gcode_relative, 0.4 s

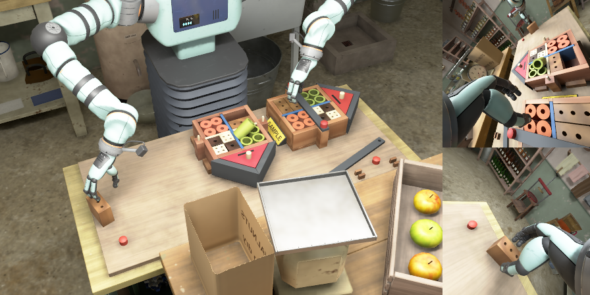R 531 -445 114, 0 0 -100, 34 -94 -1, 46, tips 12 10 105, 20 69 105, 5 69 105. L 456 161 179, 0 -1 -100, -63 78 0, 39, tips 13 -13 105, 20 -65 105, 5 -65 105. Base. Camera 1480 -458 1107, -68 25 -69, 38 93 -4

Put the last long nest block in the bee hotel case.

T1 G91 G1 X-2.0 Y-27.2 Z-10.0 A0.3 B0.2 C-3.0 S45.9
T2 G91 G1 X0.0 Y0.0 Z0.0 A0.0 B0.0 C0.0 S39.1
